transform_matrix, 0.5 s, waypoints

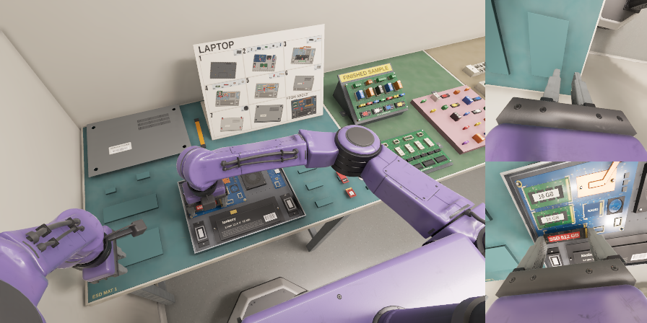R 419 157 37, 0 0 -100, 0 -100 0, 79. L 329 390 73, 0 0 -100, -100 0 0, 25. Base. Camera 123 174 712, 50 -19 -84, -33 -95 2
right matrix: 1.000 0.003 0.001 0.419 0.003 -1.000 0.002 0.157 0.001 -0.002 -1.000 0.037; gripper: 0.079
left matrix: -0.004 -1.000 0.002 0.329 -1.000 0.004 0.004 0.390 -0.004 -0.002 -1.000 0.073; gripper: 0.025
base: 0.000 0.000 0.000

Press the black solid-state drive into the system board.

right matrix: 1.000 0.003 0.001 0.420 0.003 -1.000 0.003 0.157 0.001 -0.003 -1.000 0.026; gripper: 0.089
